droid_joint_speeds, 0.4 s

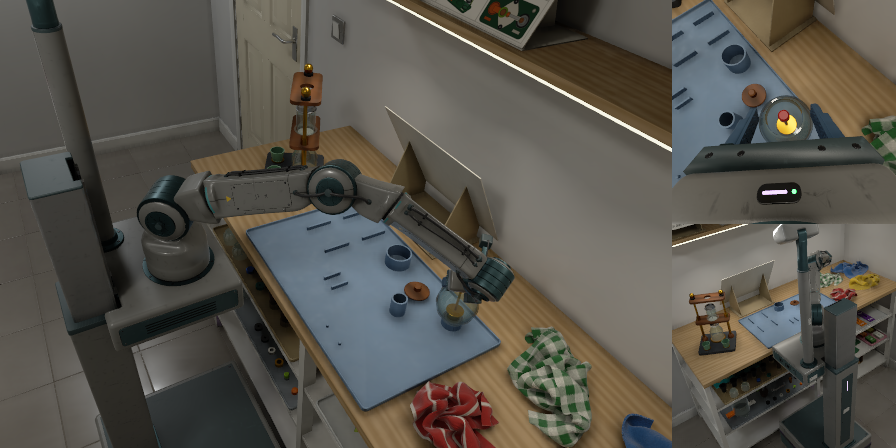R joints 38 66 -23 51 61 87 59, 618 -382 145, 38 55 -74, 82 -57 -1, 75. Torso joints 603. Base. Camera -140 -964 1024, 43 65 -63, 86 -51 7

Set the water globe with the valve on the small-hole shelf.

[0.00, 0.00, 0.00, 0.00, 0.00, 0.00, -0.01, 0.43, 0.000, 0.000, 0.000, 0.000]
